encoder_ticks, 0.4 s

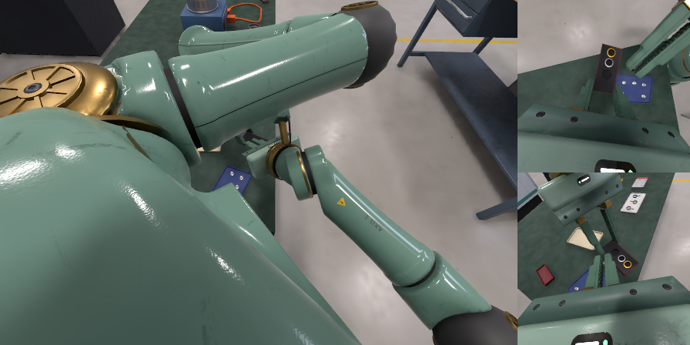R joints 61 -14 -86 90 -158 53 5, 300 322 139, 7 84 -53, 100 -8 0, 6. L joints 100 -12 110 128 57 123 -46, 315 380 114, 16 -39 -91, -92 -40 1, 35. Torso joints 311. Camera 118 55 532, 32 42 -85, 80 -60 0
2737,1892,1066,3077,256,2655,2106,6,3182,1911,3295,3506,2691,3444,1525,35,311

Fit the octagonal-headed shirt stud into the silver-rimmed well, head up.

2756,1873,1085,2991,331,2604,2052,6,3182,1911,3295,3506,2690,3445,1525,0,311
